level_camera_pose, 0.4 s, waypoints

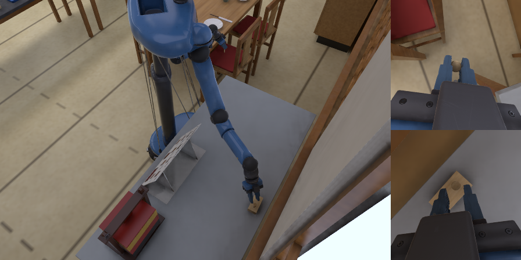R 311 1433 561, 18 87 -46, -93 0 -36, 27. L 223 1402 1783, 47 85 26, 48 0 -88, 16. Base. Camera 1531, 0 82 58, 100 0 0
R578858390518587454407500464027 L556850696547585526548500412016 B500500500

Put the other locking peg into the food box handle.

R579867387 L556850696547585526548500412000
